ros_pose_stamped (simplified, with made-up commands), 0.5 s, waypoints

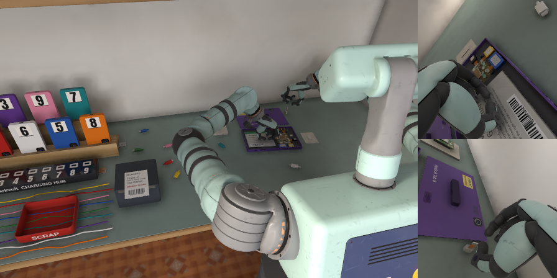R 731 -186 43, -6 18 -98, 63 77 11, 4, tips 15 27 90, 15 52 91, 6 36 62. L 577 -28 5, 0 0 -100, 13 99 0, 1, tips 14 -30 90, 16 -49 90, 5 -36 60. Base. Camera -176 375 683, 75 -18 -63, -23 -97 1
right_pose: {position: {x: 0.7315, y: -0.1857, z: 0.0434}, orientation: {x: -0.330, y: -0.939, z: -0.077, w: 0.058}}
right_gripper: {position: 0.0042}
right_thumb: {thumb_x: 0.0149, thumb_y: 0.0273, thumb_z: 0.0900}
right_index: {index_x: 0.0153, index_y: 0.0518, index_z: 0.0914}
right_middle: {middle_x: 0.0056, middle_y: 0.0365, middle_z: 0.0621}
left_pose: {position: {x: 0.5767, y: -0.0280, z: 0.0048}, orientation: {x: -0.065, y: -0.998, z: 0.002, w: 0.001}}
left_gripper: {position: 0.0006}
left_thumb: {thumb_x: 0.0145, thumb_y: -0.0295, thumb_z: 0.0896}
left_index: {index_x: 0.0155, index_y: -0.0491, index_z: 0.0903}
left_middle: {middle_x: 0.0054, middle_y: -0.0363, middle_z: 0.0605}
base: {forward: 0.0000, left: 0.0000, turn_left: 0.000}

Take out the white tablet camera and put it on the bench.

right_pose: {position: {x: 0.7363, y: -0.1814, z: 0.0424}, orientation: {x: -0.221, y: -0.975, z: -0.028, w: 0.021}}
right_gripper: {position: 0.0043}
right_thumb: {thumb_x: 0.0148, thumb_y: 0.0274, thumb_z: 0.0900}
right_index: {index_x: 0.0153, index_y: 0.0523, index_z: 0.0917}
right_middle: {middle_x: 0.0056, middle_y: 0.0365, middle_z: 0.0622}
left_pose: {position: {x: 0.5768, y: -0.0280, z: 0.0030}, orientation: {x: -0.065, y: -0.998, z: 0.001, w: 0.001}}
left_gripper: {position: 0.0022}
left_thumb: {thumb_x: 0.0148, thumb_y: -0.0291, thumb_z: 0.0903}
left_index: {index_x: 0.0154, index_y: -0.0498, index_z: 0.0908}
left_middle: {middle_x: 0.0053, middle_y: -0.0363, middle_z: 0.0602}
base: {forward: 0.0000, left: 0.0001, turn_left: 0.000}
